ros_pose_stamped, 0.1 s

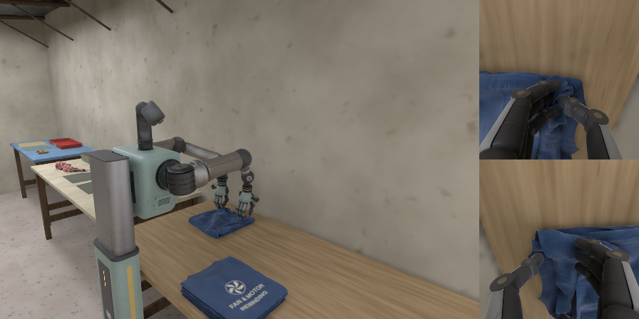R 634 -65 56, -3 0 -100, -100 -2 3, 50, tips 0 -34 145, 23 33 146, 0 33 147, -23 33 146. L 634 147 41, -1 -1 -100, 100 -1 -1, 3, tips 0 6 143, 23 -6 145, 0 -15 148, -23 -2 143. Base. Camera -570 -1180 804, 69 68 -24, 70 -71 1
right_pose: {position: {x: 0.6335, y: -0.0654, z: 0.0555}, orientation: {x: 0.713, y: -0.701, z: -0.011, w: 0.011}}
right_gripper: {position: 0.0495}
right_thumb: {thumb_x: 0.0000, thumb_y: -0.0344, thumb_z: 0.1448}
right_index: {index_x: 0.0230, index_y: 0.0334, index_z: 0.1464}
right_middle: {middle_x: 0.0000, middle_y: 0.0329, middle_z: 0.1466}
right_ring: {ring_x: -0.0230, ring_y: 0.0330, ring_z: 0.1464}
left_pose: {position: {x: 0.6337, y: 0.1468, z: 0.0409}, orientation: {x: -0.711, y: -0.703, z: 0.006, w: 0.000}}
left_gripper: {position: 0.0031}
left_thumb: {thumb_x: 0.0000, thumb_y: 0.0062, thumb_z: 0.1430}
left_index: {index_x: 0.0230, index_y: -0.0060, index_z: 0.1451}
left_middle: {middle_x: 0.0000, middle_y: -0.0146, middle_z: 0.1475}
left_ring: {ring_x: -0.0230, ring_y: -0.0020, ring_z: 0.1431}
base: {forward: 0.0000, left: 0.0000, turn_left: 0.000}

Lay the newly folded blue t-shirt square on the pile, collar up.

right_pose: {position: {x: 0.6342, y: -0.0660, z: 0.0539}, orientation: {x: 0.713, y: -0.701, z: -0.019, w: 0.015}}
right_gripper: {position: 0.0405}
right_thumb: {thumb_x: 0.0000, thumb_y: -0.0274, thumb_z: 0.1438}
right_index: {index_x: 0.0230, index_y: 0.0294, index_z: 0.1464}
right_middle: {middle_x: 0.0000, middle_y: 0.0289, middle_z: 0.1466}
right_ring: {ring_x: -0.0230, ring_y: 0.0290, ring_z: 0.1464}
left_pose: {position: {x: 0.6369, y: 0.1472, z: 0.0412}, orientation: {x: -0.708, y: -0.706, z: 0.012, w: 0.003}}
left_gripper: {position: 0.0032}
left_thumb: {thumb_x: 0.0000, thumb_y: 0.0132, thumb_z: 0.1440}
left_index: {index_x: 0.0230, index_y: -0.0140, index_z: 0.1461}
left_middle: {middle_x: 0.0000, middle_y: -0.0146, middle_z: 0.1465}
left_ring: {ring_x: -0.0230, ring_y: -0.0140, ring_z: 0.1461}
base: {forward: -0.0001, left: 0.0000, turn_left: 0.000}
